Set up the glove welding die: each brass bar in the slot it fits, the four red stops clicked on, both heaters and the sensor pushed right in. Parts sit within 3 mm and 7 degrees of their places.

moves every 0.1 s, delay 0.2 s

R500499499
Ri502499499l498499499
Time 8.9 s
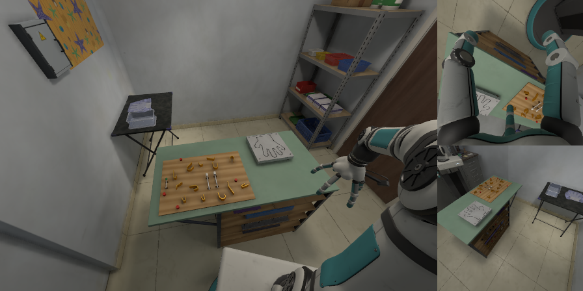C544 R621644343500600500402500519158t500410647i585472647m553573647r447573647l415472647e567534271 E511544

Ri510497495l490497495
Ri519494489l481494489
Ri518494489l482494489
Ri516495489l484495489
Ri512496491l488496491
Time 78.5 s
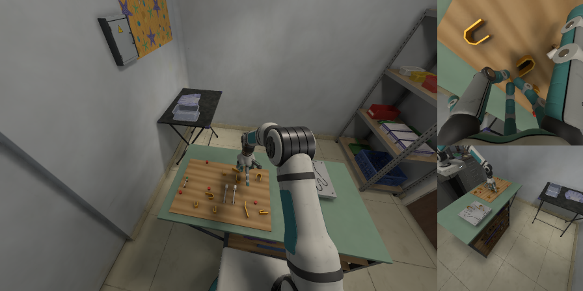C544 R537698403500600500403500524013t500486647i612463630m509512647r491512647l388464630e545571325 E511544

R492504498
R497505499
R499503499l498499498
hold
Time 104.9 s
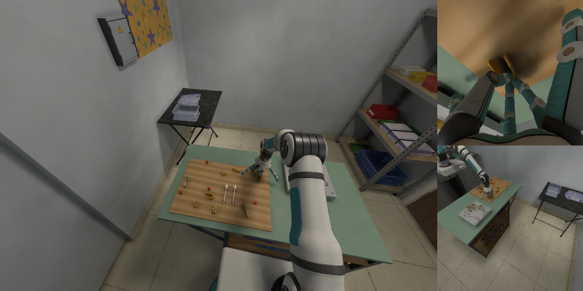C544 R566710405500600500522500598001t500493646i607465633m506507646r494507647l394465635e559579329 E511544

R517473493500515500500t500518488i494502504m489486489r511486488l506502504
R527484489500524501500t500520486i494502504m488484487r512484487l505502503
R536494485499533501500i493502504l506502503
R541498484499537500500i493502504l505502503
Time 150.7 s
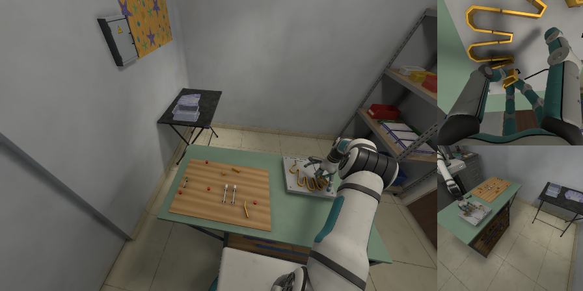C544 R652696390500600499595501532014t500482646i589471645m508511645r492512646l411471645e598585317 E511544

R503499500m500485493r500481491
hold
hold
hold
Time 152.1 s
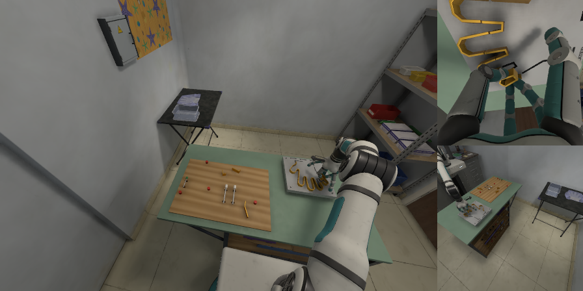C544 R655696391500600500596499527014t500482646i589471645m508511646r491511646l411471645e600588317 E511544

hold
R499499500
R500500501498501501500
R501502501496502502500
R501504500t500523485m503486494r498481491
R500504499
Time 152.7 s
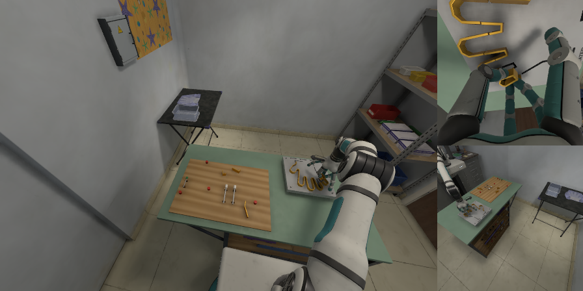C544 R655697392499600498597501526014t500482646i589471645m508511645r491511646l411471645e601589318 E511544

R499504499
R499504499
R500504499
R500504499
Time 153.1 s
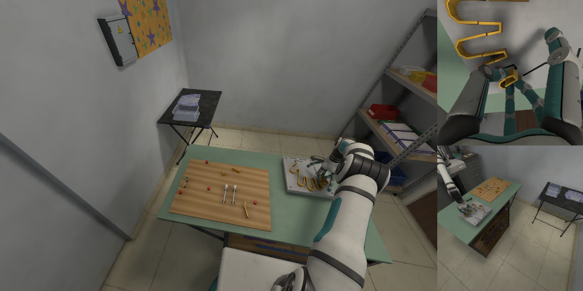C544 R655699392499600497597502525014t500482646i589471645m508511646r491511646l411471645e601593319 E511544

R499505499
R499505499
R499504499
R499504499
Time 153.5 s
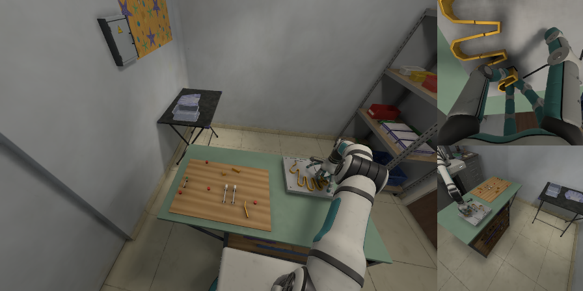C544 R655702392499600497597502525014t500482646i589471645m508511646r491511646l411471645e601595319 E511544

R499504499
R500504499m504486494r497481491
R500505499
hold
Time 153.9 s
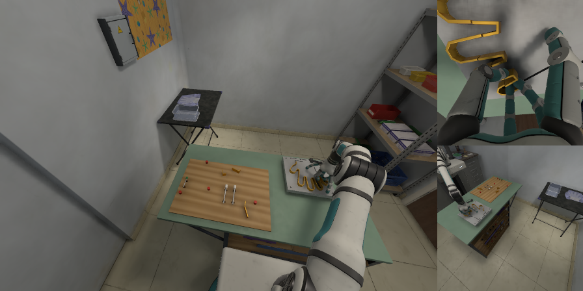C544 R655704392499600497597502525014t500482646i589471645m508511646r491511646l411471645e602596320 E511544

R499500499
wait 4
Rt500512494m500494498r501492497
Rt500499500m500499500r500499500
Rm501500500r499500500
Rm501500500r499500500
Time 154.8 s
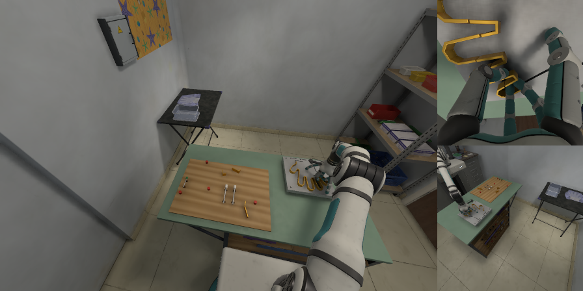C544 R655705392499600497597502525015t500482646i589471645m508512646r491512646l411471645e602597320 E511544

R499499499t500500499m501501499r498500499
R499498499t500500499m502501499r498501499
R499495499t500498499m502502499r497502499
R499489499m502502500
R498479498m501501500
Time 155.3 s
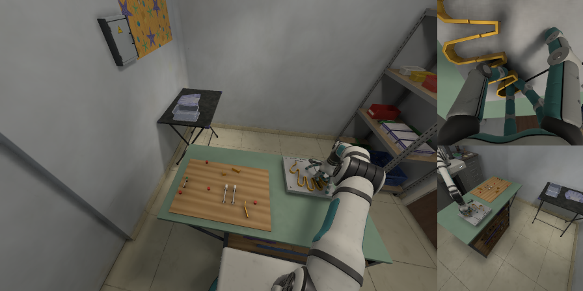C544 R655705392499600497597502525019t500479646i589471645m509513645r490513646l411471645e602597320 E511544

R495471496500498500500t500500501i506498497m502502501r499501501l494498497
R486466491500494500500t500501501i514496492m502502501r499502501l487496492
R476467484500489500500t500500501i523493485m501501501r500501501l477493484
R465473477501485500500t500503500m498498501r503497500
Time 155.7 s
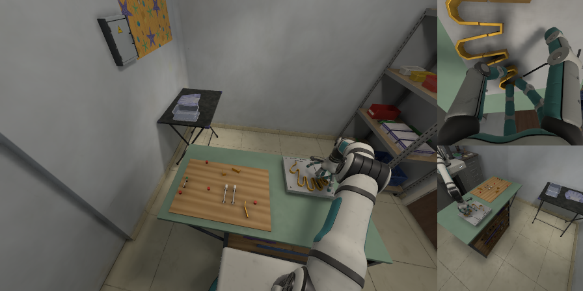C544 R654697391499600497596502526023t500478646i590470644m511515645r488515646l410471645e600591318 E511544

R457481472501482500500t500505500
R452489470501479500500m497497500r503496500
R450496469500478500500t500505500m498497500
R453499470500479500500t500503499m498497499r502498499l501500500
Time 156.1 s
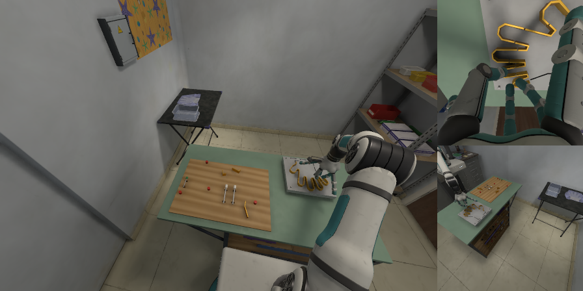C544 R640686382500600498588501547020t500481646i611464631m511515647r490514646l388464630e592569311 E511544

R458500473500481501500t500501500m500499500r501500500l500499500
R465500477500485501500t500501499m499499499r501499499
R472499481500488501500t500505498i500500499m497496498r503496498l502501502
R480499486500491501500t500499500i502499498m500501500r499500500l500501500
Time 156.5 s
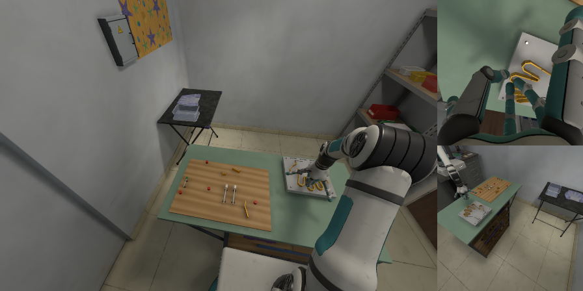C544 R620685369501600500569500572013t500485646i611464631m509512646r492512646l388464629e582554304 E511544

R487499491500494501500t500502499i501499499m499498499r501498499l501501501
R492499494500497501500t500498501m501502501r499502501l498499498
R496499497500499500500t500499501i502499498
hold
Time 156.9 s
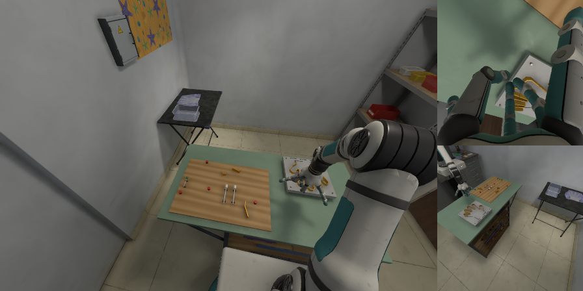C544 R610685363500600500558500582011t500486645i611464631m508511646r492510646l388464630e577550300 E511544

hold
hold
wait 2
R501500499
hold
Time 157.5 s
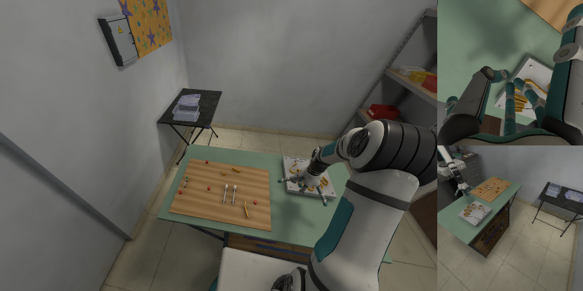C544 R609685363500600500557500582013t500485646i612463630m508512646r492511646l387463629e576549299 E511544

hold
hold
B500499500
B499495500
B499488500
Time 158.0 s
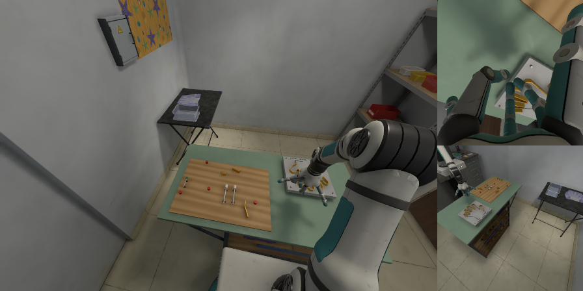C544 R609685363500600500557500582013t500485646i612463630m508512646r492512646l387463629e577549300 E511544

R502499498 B498481500
B497474501
B496467501
B495461501
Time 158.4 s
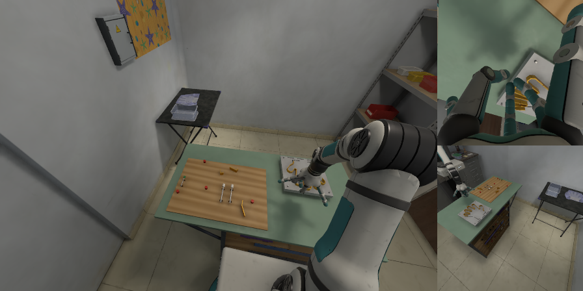C544 R610685362500600500557500582013t500485646i612463630m508512646r492512646l387463629e576549300 E511544

B495456501
B494451501
B493446500
B493442501
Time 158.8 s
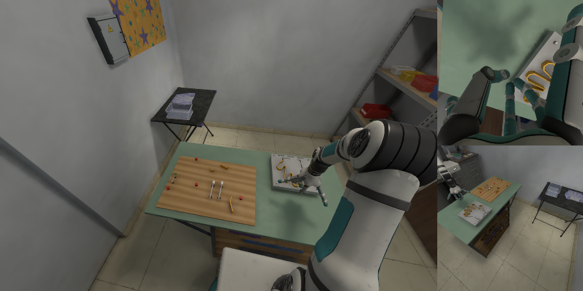C544 R610685363500600500557500582013t500485646i612463630m508512646r492512646l387463629e575549300 E511544

B493439501
B493436501
B492435501
B492434501
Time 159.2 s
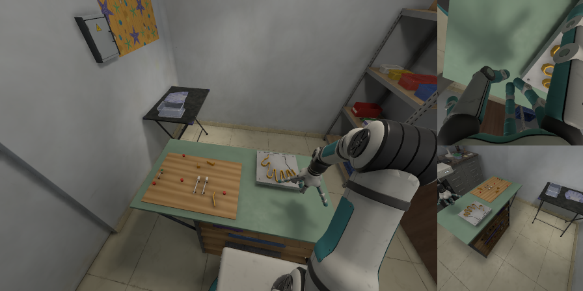C544 R610685363500600500557500582013t500485646i612463630m508512646r492512646l387463629e573549301 E511544

B492433501
B492433501
B492435501
B493437501
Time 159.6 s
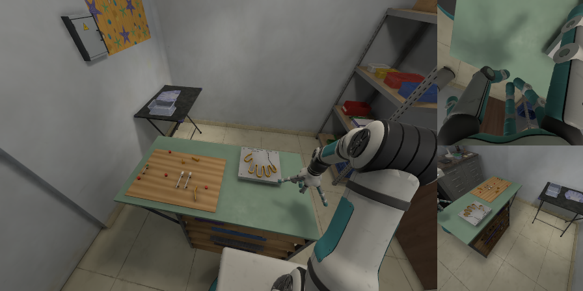C544 R609685363500600500557500582013t500485646i612463630m508512646r492512646l387463629e573549301 E511544

B493439501
B493443501
B494447501
B494452501
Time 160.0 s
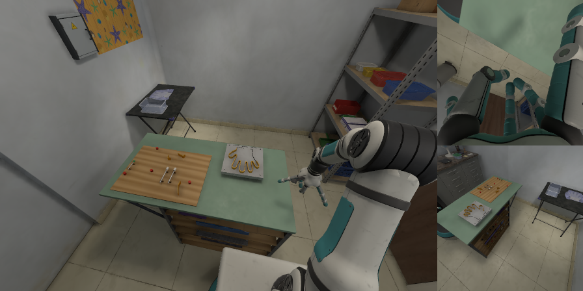C544 R609685363500600500557500582013t500485646i612463630m508512646r492512646l387463629e573549301 E511544

B495457501
B495462501
B496468501
B497475500
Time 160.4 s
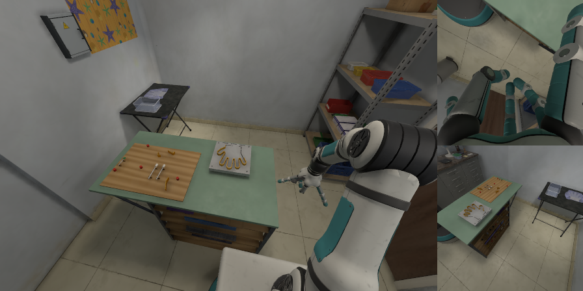C544 R609685363500600500557500582013t500485646i612463630m508512646r492512646l387463629e574550300 E511544

B498482500
B499489500
hold
B500497504
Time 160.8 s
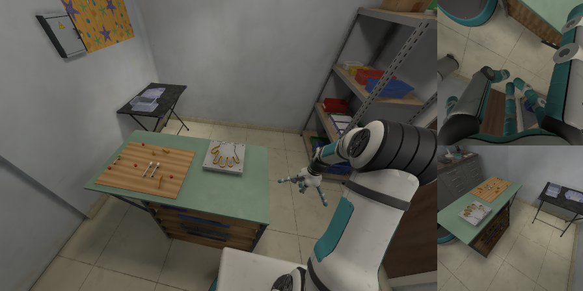C544 R609685363500600500557500582013t500485646i612463630m508512646r492512646l387463629e575550300 E511544

B500494510
B500488516
B500483523
B500479530
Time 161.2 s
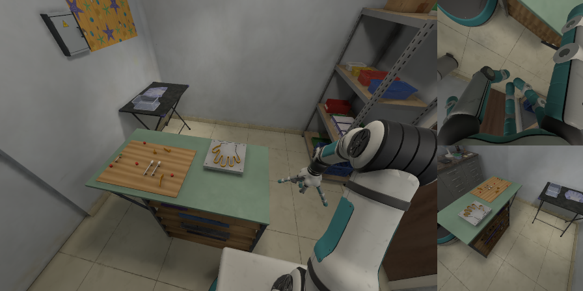C544 R610685363500600500557500582013t500485646i612463630m508512646r492512646l387463629e577549299 E511544

B501475536
B501471542
B502467548
B502463554
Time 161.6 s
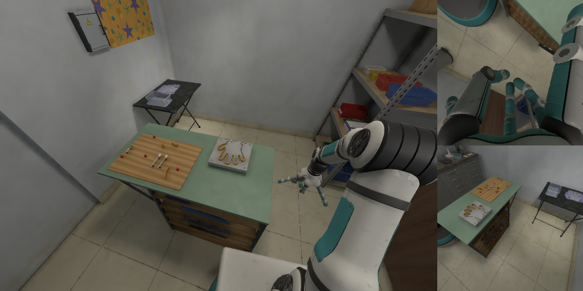C544 R610685363500600500557500582013t500485646i612463630m508512646r492512646l387463629e576549299 E511544

B502459559
B502456563
B503454567
B504451571
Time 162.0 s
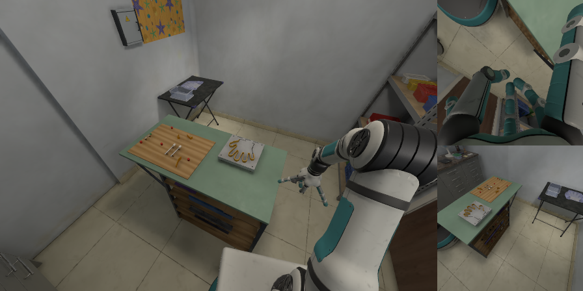C544 R610685363500600500557500582013t500485646i612463630m508512646r492512646l387463629e576549300 E511544

B504448575
B504447578
B504446579
B504444581
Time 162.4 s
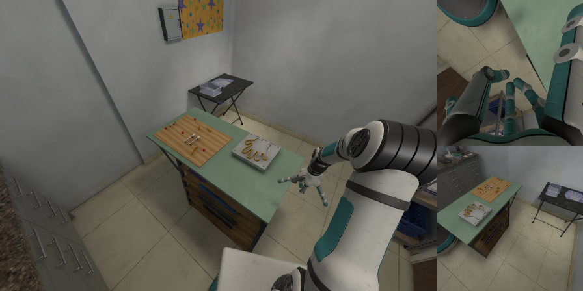C544 R609685363500600500557500582013t500485646i612463630m508512646r492512646l387463629e576550300 E511544

B504443582
B504443583
B504443583
B504444582
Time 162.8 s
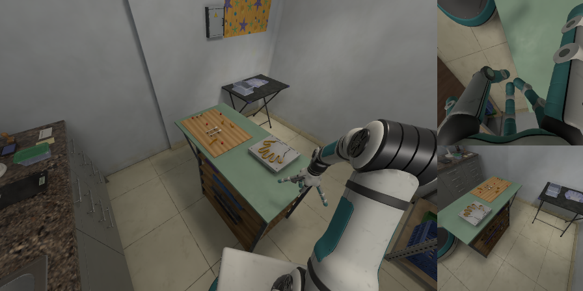C544 R609685363500600500557500582013t500485646i612463630m508512646r492512646l387463629e576550300 E511544

B504445580
B504446578
B504447576
B504449574
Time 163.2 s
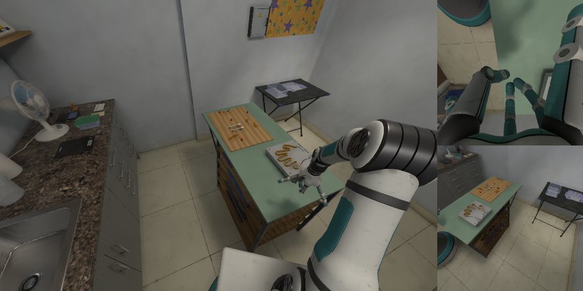C544 R609685363500600500557500582013t500485646i612463630m508512646r492512646l387463629e576550300 E511544

B503452570
B502455566
B502457562
B502460557
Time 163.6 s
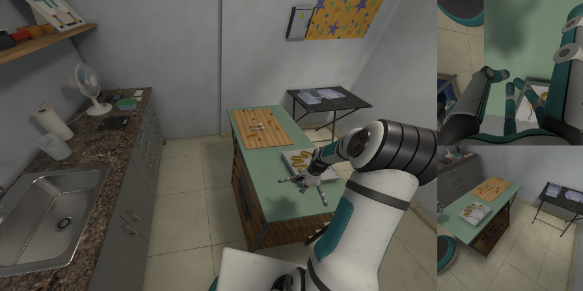C544 R609685363500600500557500582013t500485646i612463630m508512646r492512646l387463629e575550300 E511544

B502464552
B502468546
B501473540
B501477534
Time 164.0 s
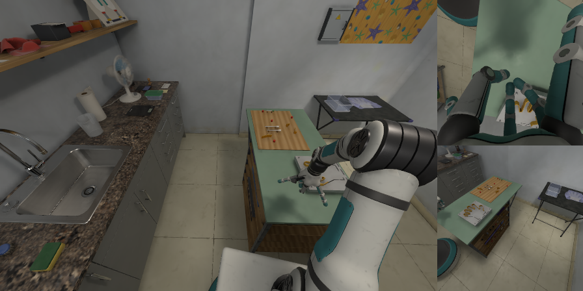C544 R609685363500600500557500582013t500485646i612463630m508512646r492512646l387463629e576550300 E511544

B500481528
B500485521
B500490514
B500495508
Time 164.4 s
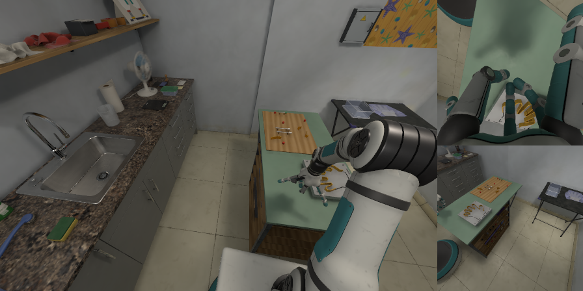C544 R609685363500600500557500582013t500485646i612463630m508512646r492512646l387463629e576549300 E511544

B500497502
B500494500
B500487500
B500478500
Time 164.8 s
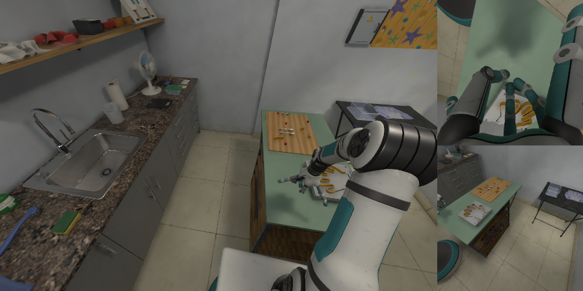C544 R610685363500600500557500582013t500485646i612463630m508512646r492512646l387463629e577549300 E511544

B500471499
B500465499
B500459500
B500453500
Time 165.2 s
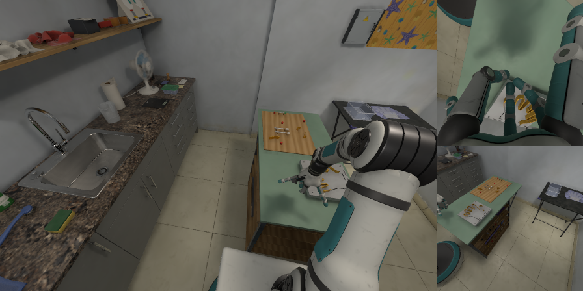C544 R610685363500600500557500582013t500485646i612463630m508512646r492512646l387463629e575549300 E511544

B500448499
B500443499
B500439500
B500436500
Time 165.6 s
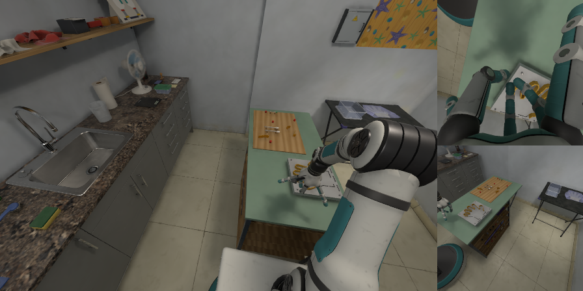C544 R610685363500600500557500582013t500485646i612463630m508512646r492512646l387463629e574549300 E511544

B500433499
B500431499
B500430500
B500430500
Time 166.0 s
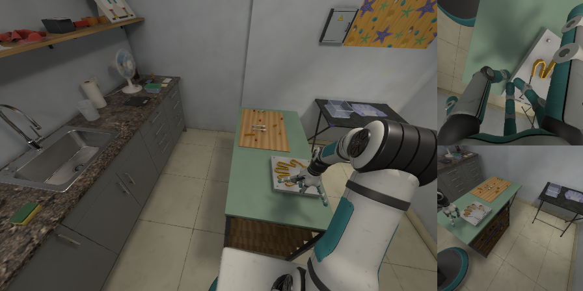C544 R610685363500600500557500582013t500485646i612463630m508512646r492512646l387463629e573549300 E511544

B500430499
B500431499
B500433500
B500436500
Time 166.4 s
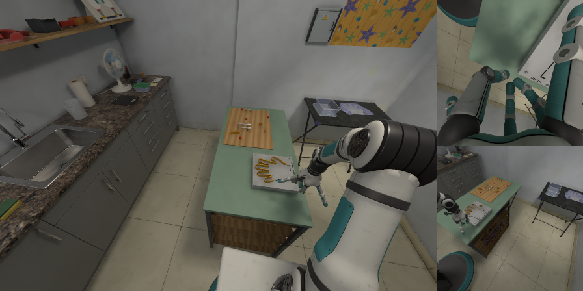C544 R609685363500600500557500582013t500485646i612463630m508512646r492512646l387463629e573549300 E511544

B500439499
B500443499
B500448500
B500453500
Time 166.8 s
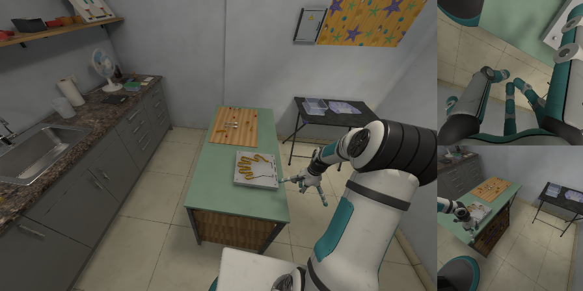C544 R609685363500600500557500582013t500485646i612463630m508512646r492512646l387463629e573549300 E511544

B500458500
B500465500
B500472500
B500478500
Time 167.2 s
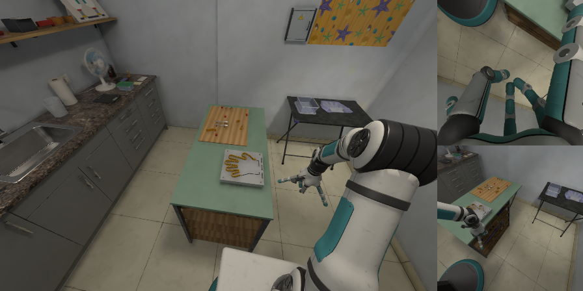C544 R609685363500600500557500582013t500485646i612463630m508512646r492512646l387463629e574549300 E511544

B500485500
B500493500
B500497501
B500496506
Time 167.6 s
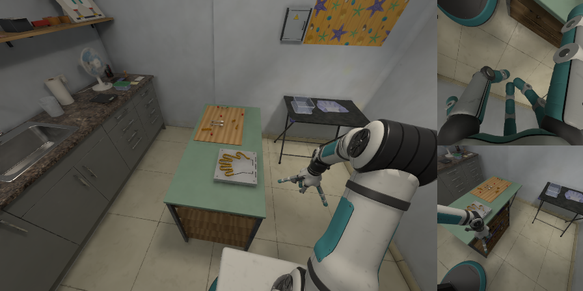C544 R609685363500600500557500582013t500485646i612463630m508512646r492512646l387463629e575550300 E511544

B500491514
B500486521
B500482527
B501478533
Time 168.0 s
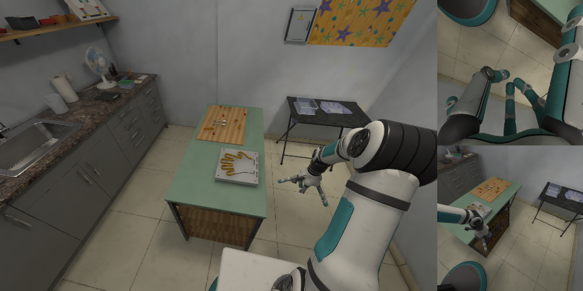C544 R610685363500600500557500582013t500485646i612463630m508512646r492512646l387463629e577549299 E511544

B501473539
B501469546
B502466551
B502463556
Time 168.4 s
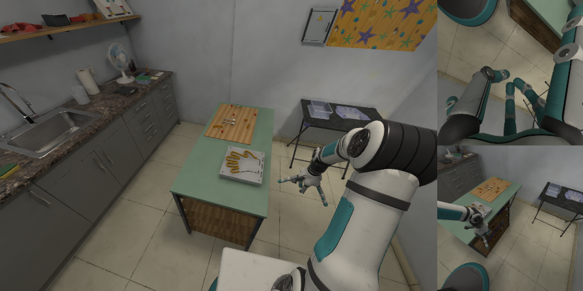C544 R610685363500600500557500582013t500485646i612463630m508512646r492512646l387463629e577549299 E511544

B502460561
B503457566
B503454570
B503451573
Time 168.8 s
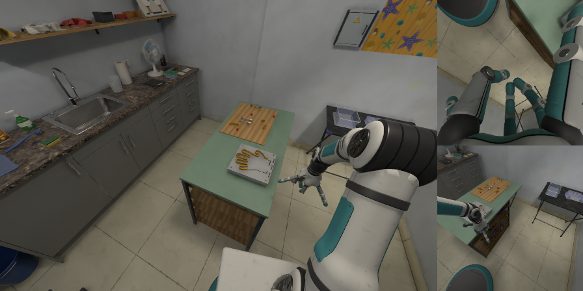C544 R610685363500600500557500582013t500485646i612463630m508512646r492512646l387463629e576549300 E511544

B504449576
B504448578
B504447580
B504446582
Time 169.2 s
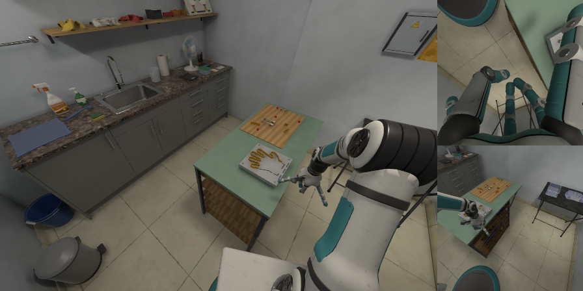C544 R609685363500600500557500582013t500485646i612463630m508512646r492512646l387463629e576550300 E511544

B504445583
B504445583
B504446582
B504446581
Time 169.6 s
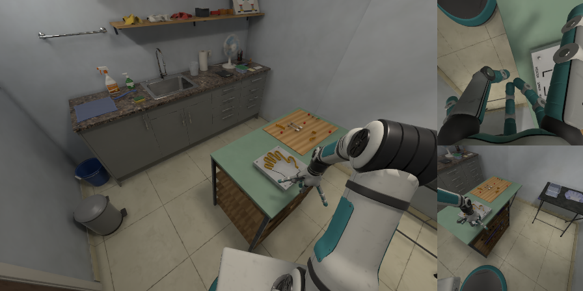C544 R609685363500600500557500582013t500485646i612463630m508512646r492512646l387463629e576550300 E511544

B504447580
B504448578
B504450575
B504452572
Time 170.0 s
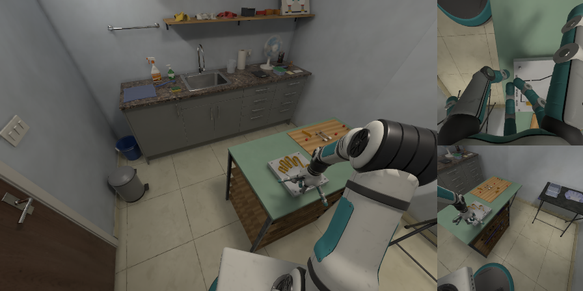C544 R609685363500600500557500582013t500485646i612463630m508512646r492512646l387463629e576550300 E511544

B503455569
B502457565
B502460560
B502464555
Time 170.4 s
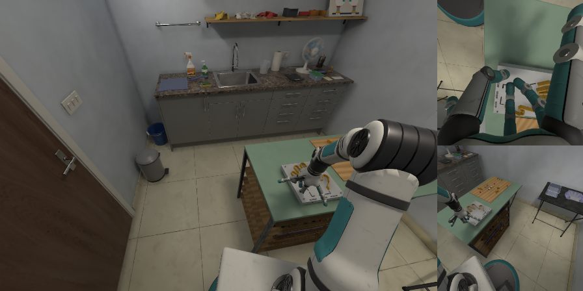C544 R609685363500600500557500582013t500485646i612463630m508512646r492512646l387463629e576550300 E511544

B502467550
B501471544
B501475538
B501479532
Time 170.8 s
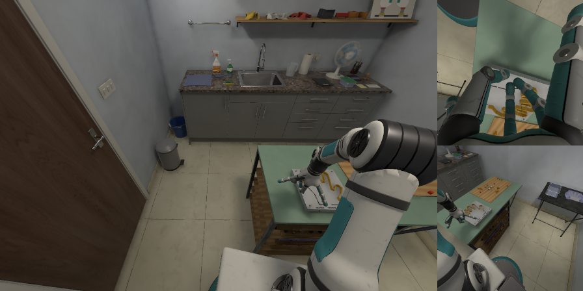C544 R609685363500600500557500582013t500485646i612463630m508512646r492512646l387463629e576550300 E511544

B500483526
B500487519
B500492512
B500496505
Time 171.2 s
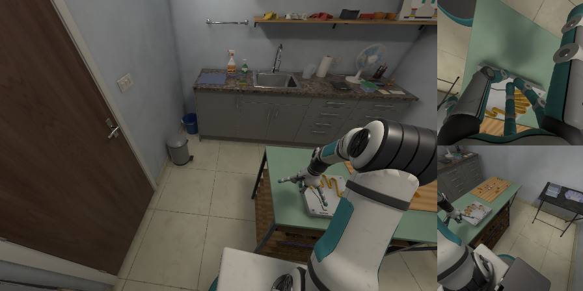C544 R609685363500600500557500582013t500485646i612463630m508512646r492512646l387463629e576549300 E511544

B500495501
B500488500
B500478500
B500468500
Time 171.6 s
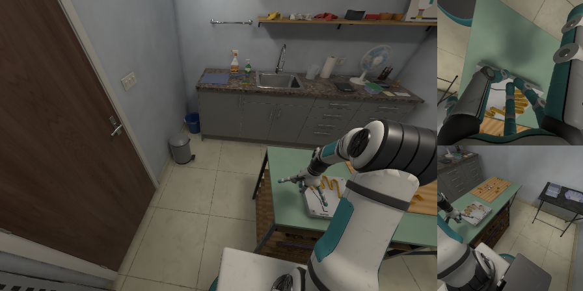C544 R610685363500600500557500582013t500485646i612463630m508512646r492512646l387463629e577549300 E511544

B500460500
B500452501
B500445501
B500440501
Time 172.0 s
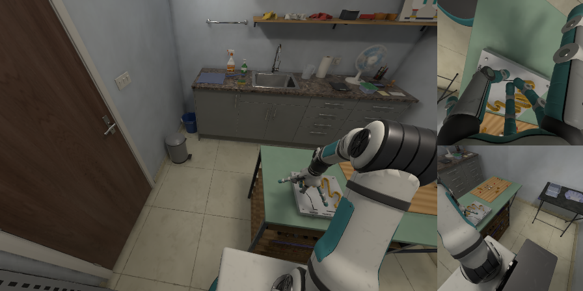C544 R610685363500600500557500582013t500485646i612463630m508512646r492512646l387463629e575549300 E511544

B500437501
B500435501
B500433500
B500434500
